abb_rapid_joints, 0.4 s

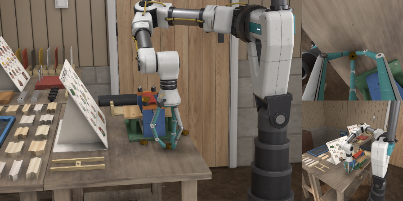R joints 100 33 -117 121 -97 67 -32, 354 -60 15, 0 0 -100, 49 -87 0, 24, tips 0 -18 199, 16 9 199, -15 10 199. Torso joints 330. Base. Camera 634 1594 588, -13 -96 -24, -99 14 -2
MoveAbsJ [100.2,32.6,-116.7,120.8,-96.7,67.4,-31.6], vmax, fine, tool0;
g_MoveTo 23.6;
Set_thumb [0.0,-18.4,198.7];
Set_index [15.8,8.8,198.6];
Set_middle [-15.4,9.5,198.7];
Set_torso [330.4];
Set_base [0.0,0.0,0.0];

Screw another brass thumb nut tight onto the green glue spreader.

MoveAbsJ [100.3,32.6,-116.7,120.8,-96.7,67.4,-31.6], vmax, fine, tool0;
g_MoveTo 8.6;
Set_thumb [0.0,-13.2,197.6];
Set_index [6.8,3.8,195.6];
Set_middle [-6.5,3.6,196.0];
Set_base [0.0,0.1,0.0];
